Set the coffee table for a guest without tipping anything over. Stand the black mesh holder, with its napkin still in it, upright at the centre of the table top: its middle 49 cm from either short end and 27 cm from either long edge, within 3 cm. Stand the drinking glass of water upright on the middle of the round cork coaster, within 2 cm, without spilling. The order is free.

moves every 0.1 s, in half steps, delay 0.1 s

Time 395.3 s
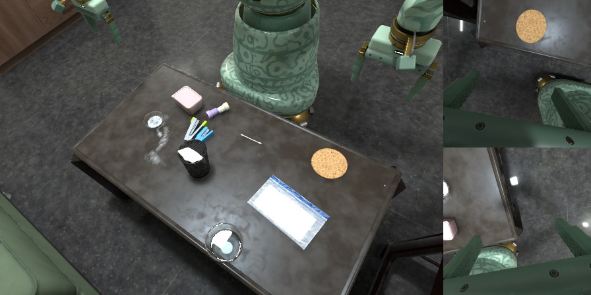C558 R395635446500600500419500558110e395581518 L579626360500600500419500559110e635571406

hold
R500506500e496496499 L500506500
R500522500e487498499 L500520500e501494494
R500538500502500500500e481508498 L500538500502500500500e500500492
R500546500e481518498 L500546500e499514496
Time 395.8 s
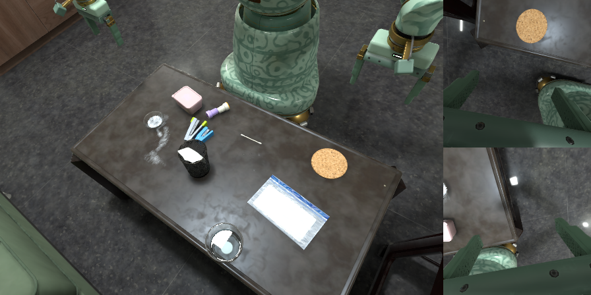C558 R395638446500600500419500558110e394581518 L579629360500600501419500559110e635571406

R500542500e484522500 L500542500e497524503
R500528502498500500500e486518503 L500530502498500500500e497520505
Re492508502 L500514502e499508504
L500502500498500500500e500500502
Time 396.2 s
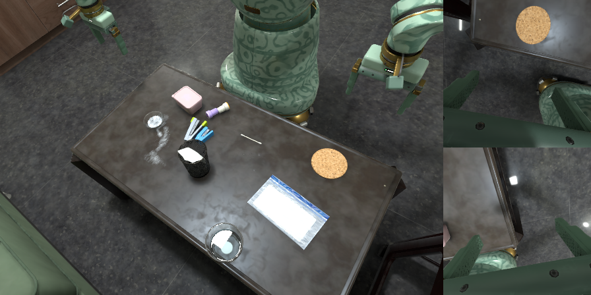C558 R395646446500600500419500558110e390585518 L579637360500600501419500559110e634575406

R500496500 Le502496502
hold
hold
L494506499497502503500
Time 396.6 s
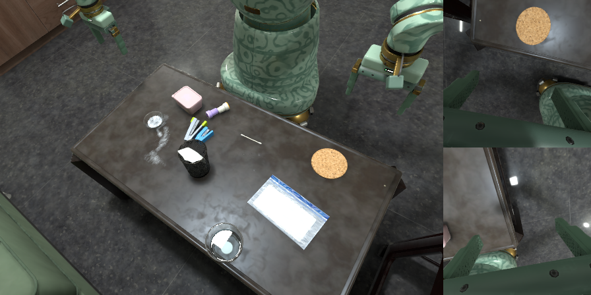C558 R395646446500600500419500558110e390585518 L579637360500600500419500559110e635575406

L485514499490504509500
L474524496483508514500
L466534493475510518500
L459538493472510523500
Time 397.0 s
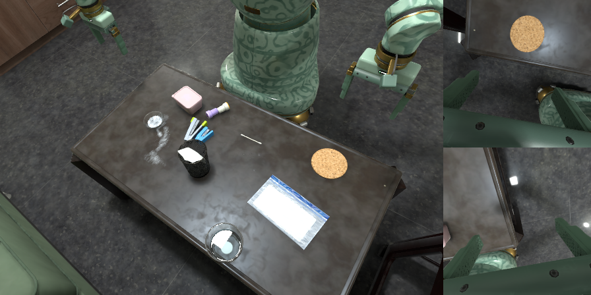C558 R395646446500600500419500558110e390585518 L574642359491599489422500563110e635580411

L452538495471512525500
L437538494471512525500
L421538493473512525500
L402530494478510521500
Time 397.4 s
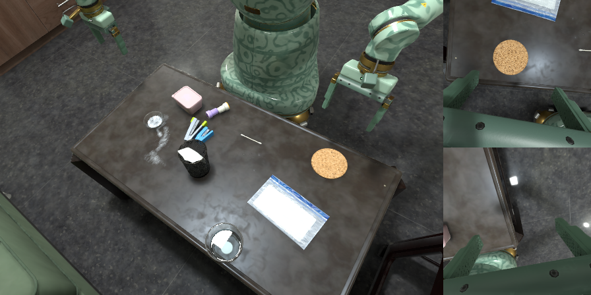C558 R395646446500600500419500558110e390585518 L563650358475593473427500568110e633589419

L390520494485508516500e463568463
L384510496492504510500e451570437
L382504496495502505500e438572426
L384502496e422576426
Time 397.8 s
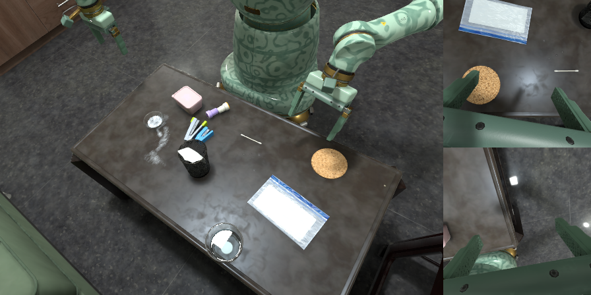C558 R395646446500600500419500558110e390585518 L540654357465587466430500572110e625604412

L387500497e406580437
L385500498e390582451
L385498498
L385498498
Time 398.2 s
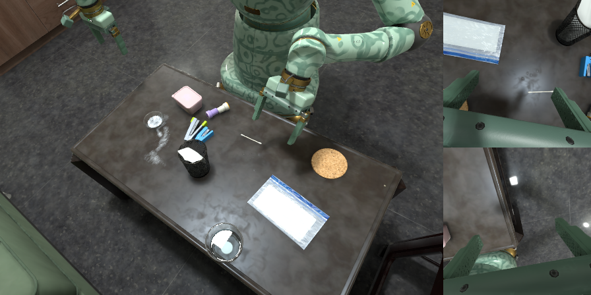C558 R395646446500600500419500558110e390585518 L516654356464587465430500572110e606621399

L385498498
L385498498
L387498497
L389498499
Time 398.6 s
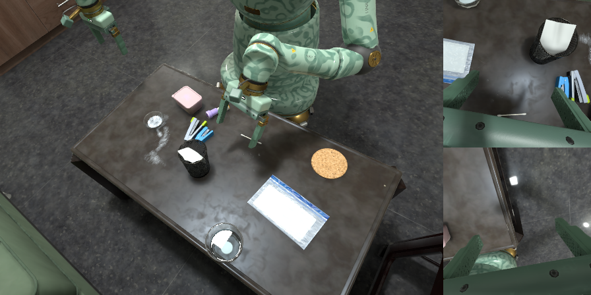C558 R395646446500600500419500558110e390585518 L491654355464587465431500572110e579632393

L395498499
L420498498
L449500499
L477500499
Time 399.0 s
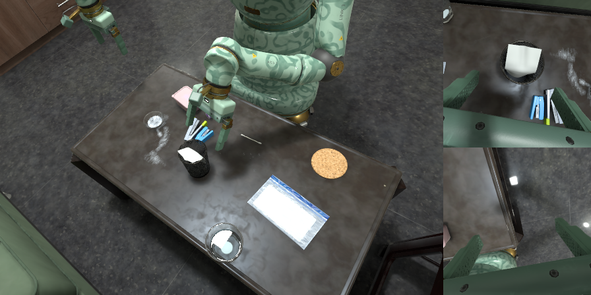C558 R395646446500600500419500558110e390585518 L471654354464587465431500572110e557634391

hold
hold
hold
hold
L497510497
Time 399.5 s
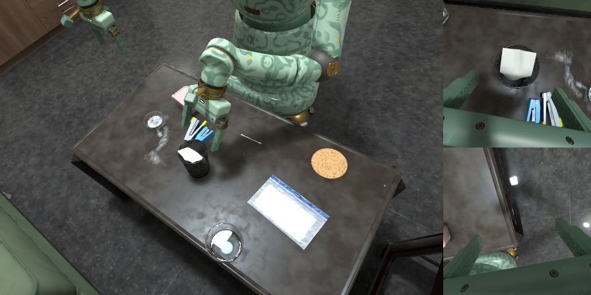C558 R395646446500600500419500558110e390585518 L470654354464587465431500572110e554633391

L491522490
L483540481
L478554476
L476562475
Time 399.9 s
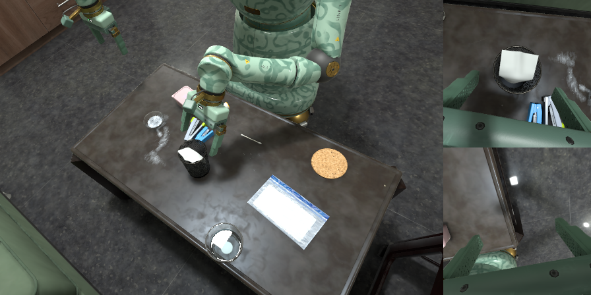C558 R395646446500600500419500558110e390585518 L468659352464587465431500572110e554633390

L476558477
L481544482
L487530489
L495514495
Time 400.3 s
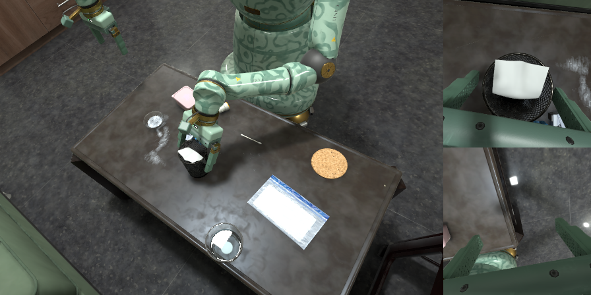C558 R395646446500600500419500558110e390585518 L463671347464587466430500572110e551632388

hold
hold
L500498500500500500464
hold
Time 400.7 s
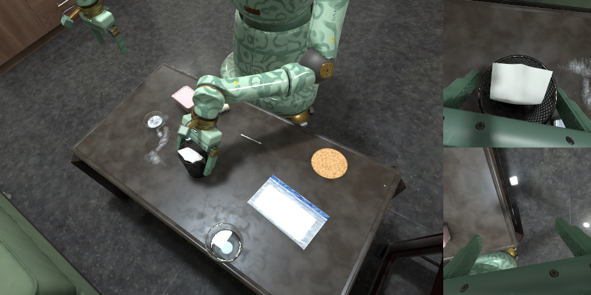C558 R395646446500600500419500558110e390585518 L462673346464587465431500572110e550632388

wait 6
L500498502
hold
hold
hold
L500484500
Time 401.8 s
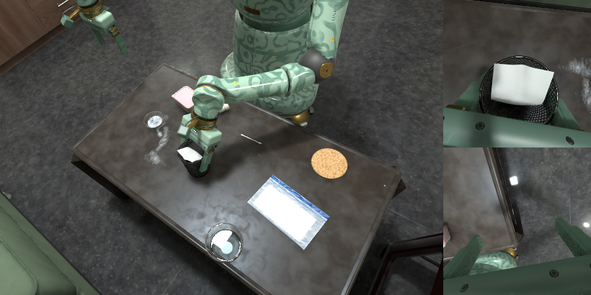C558 R395646446500600500419500558110e390585518 L462673346464587466431500572077e550632388

L500470500
L500464500e498494492
L500468500e498494492
L502480502
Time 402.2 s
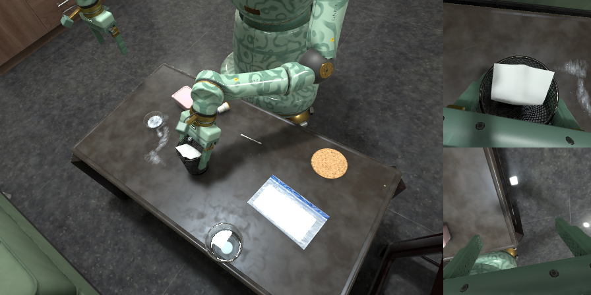C558 R395646446500600500419500558110e390585518 L462668346464587465431500572077e550631388

hold
L500498500
hold
L502498502
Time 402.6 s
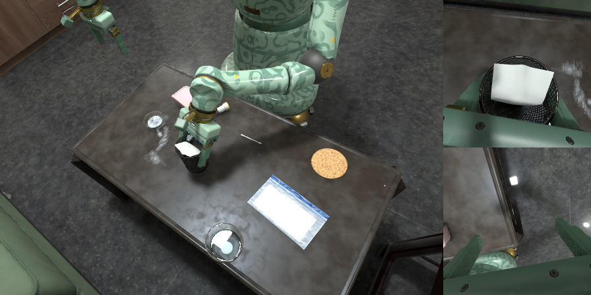C558 R395646446500600500419500558110e390585518 L462666346464587465431500572077e550631387

L511498504
L522498507
L540498515
L554500522
